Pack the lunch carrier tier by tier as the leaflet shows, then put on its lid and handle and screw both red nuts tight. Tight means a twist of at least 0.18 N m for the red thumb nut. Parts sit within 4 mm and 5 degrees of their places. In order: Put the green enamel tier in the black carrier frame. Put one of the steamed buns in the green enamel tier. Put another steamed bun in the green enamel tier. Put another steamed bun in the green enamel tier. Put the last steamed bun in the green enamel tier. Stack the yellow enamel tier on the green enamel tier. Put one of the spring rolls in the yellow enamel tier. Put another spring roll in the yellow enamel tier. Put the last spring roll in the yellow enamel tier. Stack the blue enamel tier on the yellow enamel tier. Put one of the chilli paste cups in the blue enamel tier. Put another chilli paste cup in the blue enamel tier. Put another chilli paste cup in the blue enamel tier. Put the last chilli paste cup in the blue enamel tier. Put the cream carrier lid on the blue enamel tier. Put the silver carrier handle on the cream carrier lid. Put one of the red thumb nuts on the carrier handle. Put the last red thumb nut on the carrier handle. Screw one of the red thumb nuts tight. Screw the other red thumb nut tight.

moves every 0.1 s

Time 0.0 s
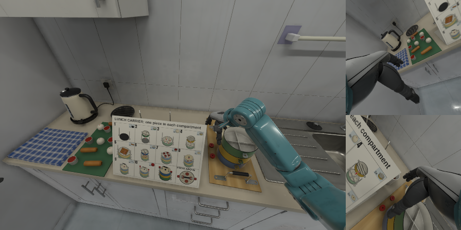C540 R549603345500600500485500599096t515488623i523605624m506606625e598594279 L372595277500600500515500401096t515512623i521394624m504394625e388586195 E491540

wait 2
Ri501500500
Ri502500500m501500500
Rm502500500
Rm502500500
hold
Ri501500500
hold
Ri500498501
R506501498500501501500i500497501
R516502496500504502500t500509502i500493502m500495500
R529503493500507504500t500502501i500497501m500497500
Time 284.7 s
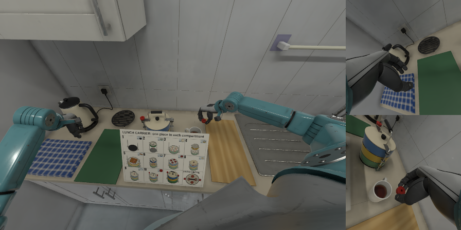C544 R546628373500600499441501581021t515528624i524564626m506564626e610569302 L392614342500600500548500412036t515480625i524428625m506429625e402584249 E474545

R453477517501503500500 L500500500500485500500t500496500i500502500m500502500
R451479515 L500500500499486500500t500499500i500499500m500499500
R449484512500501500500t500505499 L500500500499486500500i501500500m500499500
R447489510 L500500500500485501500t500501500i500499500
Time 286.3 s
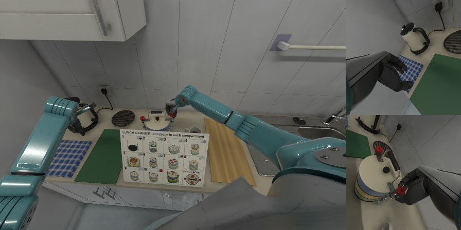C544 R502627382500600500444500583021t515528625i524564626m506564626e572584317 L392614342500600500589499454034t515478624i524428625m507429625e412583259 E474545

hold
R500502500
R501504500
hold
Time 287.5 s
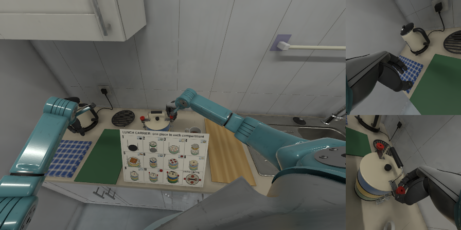C544 R502631382500600500444500583021t515528625i524564626m506564626e572585316 L392614342500600500589499454034t515478624i524428625m507429625e412583259 E474545

hold
R500502500
R500505500t499504499m500498499
Rt500501500i500499500m500499500
Rt500499500i500501500m500501500
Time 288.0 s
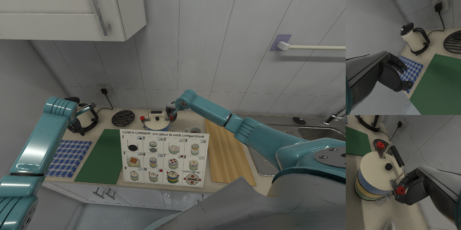C544 R502632382500600500444500583022t515528625i524564626m506565626e572586316 L392614342500600500589499454034t515478624i524428625m507429625e412583259 E474545

Rt500499500i500502500m500501500
Rt500498500i500502500m500502500
Rt500498500i500503500m500503500
Rt500495500i500506500m500506500
Rt500496500
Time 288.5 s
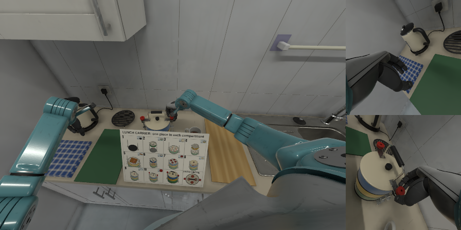C544 R502632382500600500444500583031t515523625i524570626m506570626e572586316 L392614342500600500589499454034t515478624i524428625m507429625e412583259 E474545

Rt500498500
hold
R500498500
R500490500
R500478500
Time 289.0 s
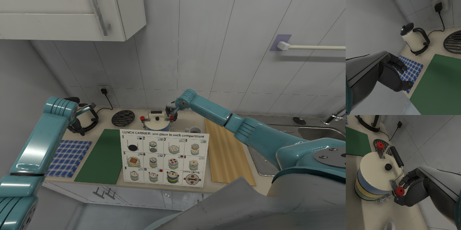C544 R502631382500600500444500583034t515522625i524572626m506572626e572585316 L392614342500600500589499454034t515478624i524428625m507429625e412583259 E474545

R500468500
R500463500
R500467500
R500475500
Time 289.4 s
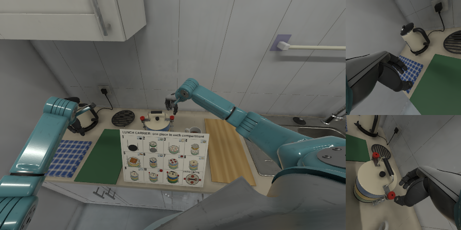C544 R502617382500600500444500583034t515522625i524572626m506572626e573581319 L392614342500600500589499454034t515478624i524428625m507429625e412583259 E474545

R500487500
R500495500
hold
hold
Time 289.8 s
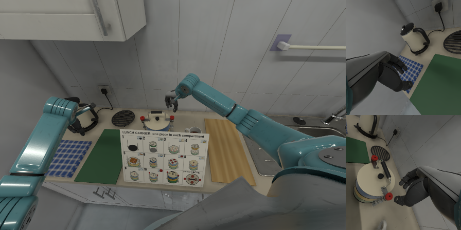C544 R502613382500600500444500583034t515522625i524572626m506572626e573580320 L392614342500600500589499454034t515478624i524428625m507429625e412583259 E474545

hold
B501502496
B502506486
B504512471
B507518457
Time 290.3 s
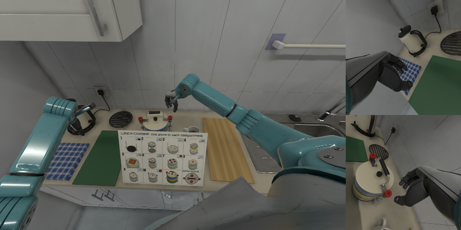C544 R502613382500600500444500583034t515522625i524572626m506572626e573580320 L392614341500600500589500454034t515478624i524428625m507429625e412583259 E474545

B510524445
L499501501 B512528436
B512529430
B512530428
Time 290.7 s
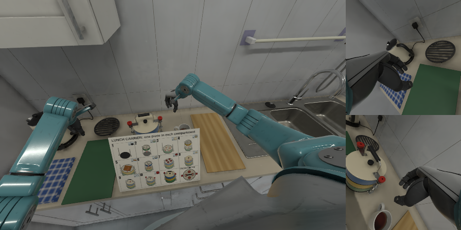C544 R502613382500600500444500583034t515522625i524572626m506572626e573580320 L392614342501600500589499454034t515478624i524428625m507429625e412583259 E474545

B512529430
B512527435
B510523444
B508519455
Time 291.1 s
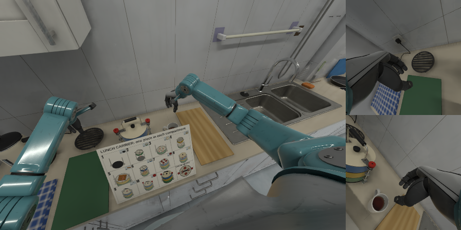C544 R502613382500600500444500583034t515522625i524572626m506572626e574580320 L392614342501600500589499454034t515478624i524428625m507429625e412583259 E474545

B505513469
R501500500 B502506484
hold
hold
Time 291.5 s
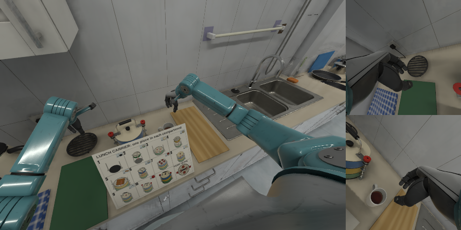C544 R502613382500600500444500583034t515522625i524572626m506572626e573580320 L392614342500600500589499454034t515478624i524428625m507429625e412583259 E474545

hold
hold
R498500500 L501500501
R492500498500497500500 L510500504
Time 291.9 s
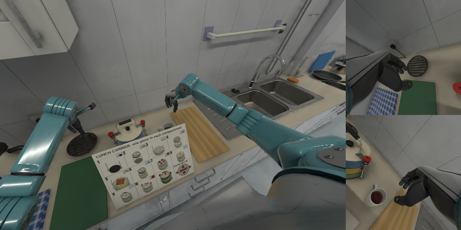C544 R502613382500600500444500583034t515522625i524572626m506572626e573580320 L392614342501600500589499454034t515478624i524428625m507429625e412583259 E474545

R483500496500493500500 L521499508
R472500494500488500500 L532499512
R463500493500485500500 L539499515
R457500491500483500500 L542500517
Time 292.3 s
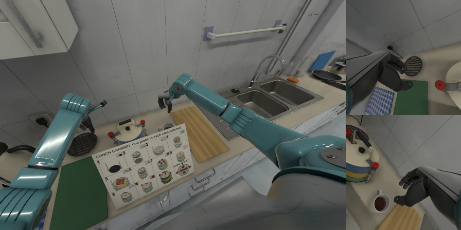C544 R491614380500600499432501574034t515522625i524572626m506572626e566580322 L404614346501600500589499454034t515478624i524428625m507429625e419582263 E474545

R455500491500483500500 L541499516
R454500490500483500500 L533499512e516491513
R455500490501482501500 L524499509e507490509
R457500491501483501500 L512500504e502494505
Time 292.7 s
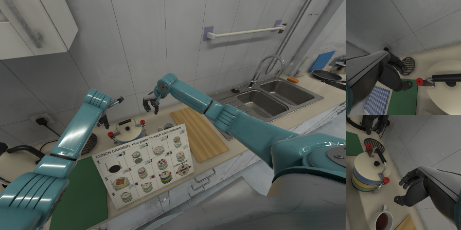C544 R472614376500600500416500554034t515522625i524572626m506572626e551577324 L418613351500600500589500454034t515478624i524428625m507429625e426579269 E474545

R462500492500485500500 L504500502
R470500494500489500500 L500501500500500500500
R480499496500492500500
R490499498
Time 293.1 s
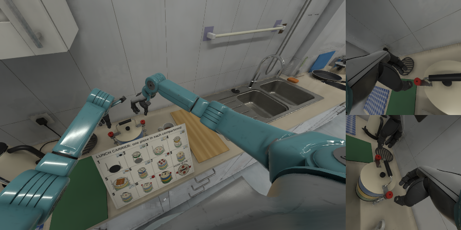C544 R460614373500600500408501539034t515522625i524572626m506572626e540574324 L419614352500600500589500454034t515478624i524428625m507429625e427578269 E474545

hold
hold
R500500500
hold
R500503500 L500502500e504505500
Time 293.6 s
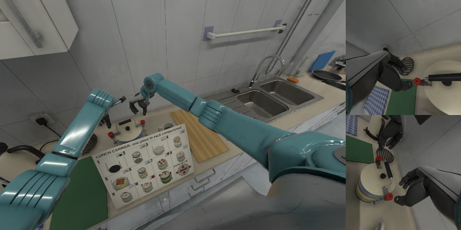C544 R459613373500600500408500538034t515522625i524572626m506572626e539573324 L419613352500600500589500454034t515478624i524428625m507429625e427578269 E474545

R500510500e497515497 L500509500e511516500
R500518500e495527495 L500518500e516528500
R500522500e495532496 L500522501e518533500
R500519501e496529497 L500520501e517530501
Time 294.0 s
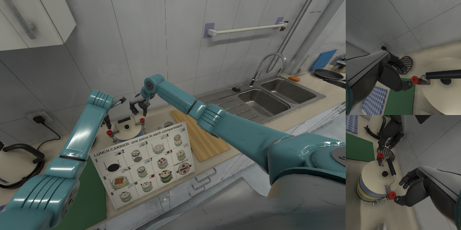C544 R459614372500600500408500538034t515522625i524572626m506572626e538576322 L420614351501600500589499454034t515478624i524428625m507429625e433582268 E474545

R500513500e496521497 L500513500e517521501
R500504500e497510497 L500504499e514510500
hold
hold
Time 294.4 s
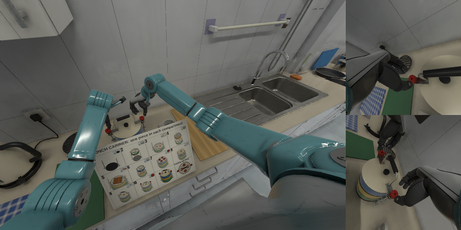C544 R459613372500600500408500538034t515522625i524572626m506572626e536578320 L420613350501600500589499454034t515478624i524428625m507429625e438584268 E474545

hold
hold
hold
Le493498500
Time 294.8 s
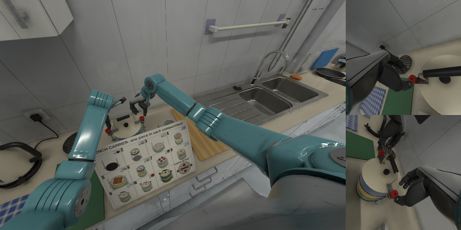C544 R459613372500600500408500538034t515522625i524572626m506572626e536578320 L420613350500600500589500454034t515478624i524428625m507429625e438584268 E474545

Le483496500
L500500501e477493500
Le477491501
Le478489501
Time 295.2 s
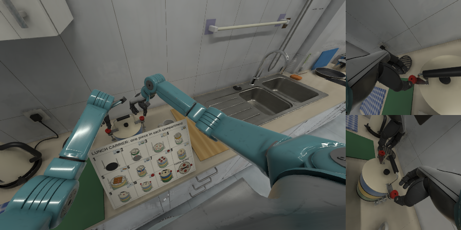C544 R459613372500600500408500538034t515522625i524572626m506572626e537578320 L420613350500600500589500454034t515478624i524428625m507429625e430581268 E474545

Le478487500
Le479486501
L499500499
Le493496500
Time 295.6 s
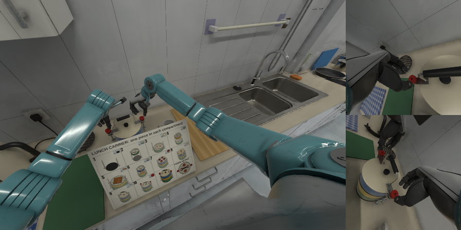C544 R459613372500600500408500538034t515522625i524572626m506572626e537578320 L420613350500600500589500454034t515478624i524428625m507429625e423576269 E474545

hold
hold
hold
R500510500 L500510500
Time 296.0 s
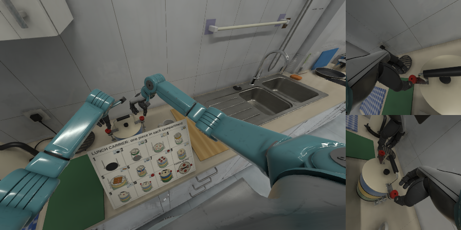C544 R459613372500600500408500538034t515522625i524572626m506572626e536578320 L420613350500600500589500454034t515478624i524428625m507429625e422576269 E474545

R500520500t500504500i500496500m500496500 L500520500t500497500i500503500m500503500
R500524500t501505499i499497499m500498499 L500524500i500501500m500501500
R499520500t501507499i499496499m500497499 L500520501t500495499i500502499m500502499
R500512500t500501500i500499500 L500513500t500499500i500501500m500501500
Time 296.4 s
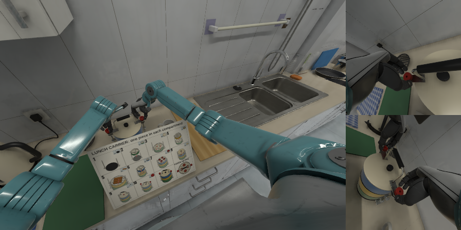C544 R459621372500600500408500538027t515526624i523568625m506569625e536580319 L420622350500600500589500454029t515475624i524430625m507430625e424578268 E474545

Lt500496499i500503500m500502500
L500500500i500502500
Li500502500m500502500
Lt500501500i501500500m500500501
Lt500502500i500500501
Lt500502501m500499500
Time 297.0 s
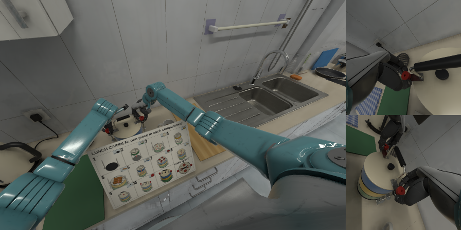C544 R459623372500600500408500538027t515526625i524568626m506568625e536581319 L420623350500600500589500454027t515474624i524432626m507432626e424579267 E474545

Rt500504500i500495500m500496501 Li500504500m500504500
R500500500500499500500 L500500500500499500500t500496500i500503499m500504499
R499500500500505500500t500501500i500499500m500499500 L500500500500507500500t500497500i500503500m500502500
R499500500500516501500t500505499i499499499m500500499 L500500500500523500500t500497499i500502499m500501499
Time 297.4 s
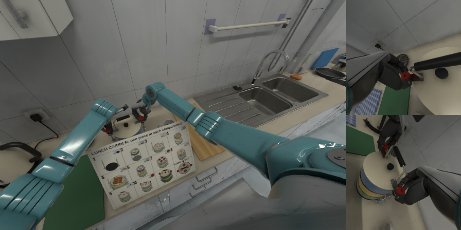C544 R459623372500600500410500543023t515527625i524565626m506565625e536581318 L420623350500600500585500448023t515473625i524435626m507435625e423579267 E474545

R499500500500526500500t501511497i499496498m500498498 L500500500500535500500t501492498i499505499m500504499
R499500500500532500500t502516496i499494498m500495498 L500501500500539500500t501487497i499508498m500507498e469504479
R499500500501535500500t502515495i499494498m500495498 L500500500500539500500t501485496i499509498m499507498
R499500500501537500500t503516495i499493498m500494498 L500500500500538499500t500491497i499506498m500504498
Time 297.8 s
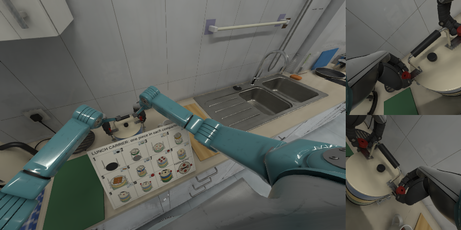C544 R459623372500600500438500578020t514529624i523564625m506564624e535586315 L420623350499600500545500411019t516471624i524436625m506437625e411581259 E474545

R499500500500538500500 L500500500500537499500t500490497i499506498m500504498
R499499501500539500500t503515496 L500500500500536499500t500492498
R499499501501539500500 L500500500500534500500t500490497m500505498
R499499500501539500500e473485497 L500500500500531500500t500490498
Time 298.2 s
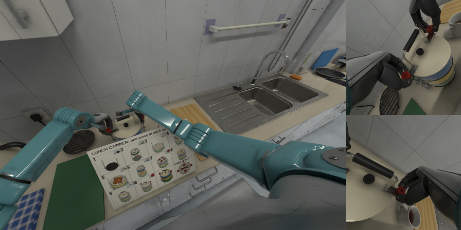C544 R459623372500600500488500599020t514529624i524564625m506564624e526586310 L420623350499600500496500400020t516471624i524436625m506436625e404579256 E474545

R499499500501531500500 L500500500500522499500t500491498m500504499
R500499501500517499500e489487503 L500499500500511499500
hold
hold
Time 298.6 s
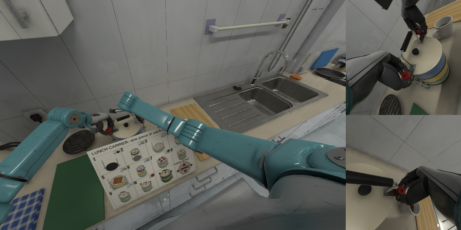C544 R459623372500600500510500600020t514529624i524564625m506564624e521581311 L420623350500600500482500402020t515472624i524436625m506436625e403577256 E474545

Rt504514497i499494499m500495499
Rt503511497i499495499m500496499 L500500500t500493499i499504499m500503499
Rt501504499i500498499m500499499 Lt500498500i500501500m500501500
R500499501500496500500t499500500i500501500m500501500e507499505 L500500500500497500500t500501500i500499500m500499500
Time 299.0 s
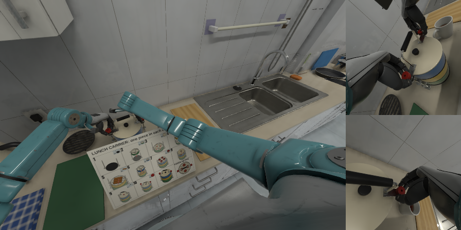C544 R459623372500600500509500600021t514528624i524564625m506565625e521581311 L420623350500600500482500402021t515472624i524436625m506436625e403577256 E474545

R500499501500478500500t500499500m500502500e524504511 L500500499500484500500i500499500m500499500
R500500500500459500500t500499500i500502500m500502500 L500500499500469500500t500502500i500498500m500498500
R501500500500449500500t500499500m500502500 L501500500500458501500t500502500i500498500m500497500
R501500500500447500500 L501500501500452501500
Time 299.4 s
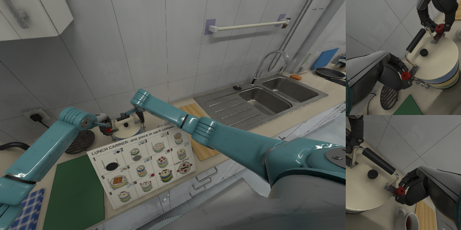C544 R459623372501600500454500589025t514526625i524566625m506567625e532583315 L420623350500600500528500404026t515474624i524433625m506433625e406580256 E474545

R500500500499448501500 L500500501500448500500m500499500e529503518
R500500500499451501500t501500500m500499500 L500500500500446500500t500499500
R501499501500456501500 L500500500500446501500
R501500501500463501500t501505500i500499501m500498501 L501500500499451501500t500497500i500503500m500503500e540483531
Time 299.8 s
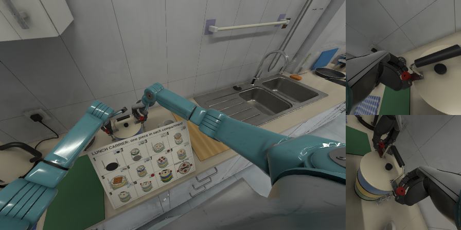C544 R459623372501600500409500542025t514526625i524566625m506567625e539579320 L420623350501600500586499449026t515474624i524433625m506433625e420580265 E474545

R500500501500477501500t501503499i500501500m500501500 L501500500499468501500i499502500m500501500
R499500500500493500500t501508498i500498499m500498499 L499499500500491501500t500493498i499504499m500503499e503490508
R499500499500514500500t501513496i499495498m500495498 L499500499500521501500t501488497i499506499m500506498e474502488
R499500499499532500500t501516496i499493499m500494498 L499500499500544500500t501485496i499507498m500508497
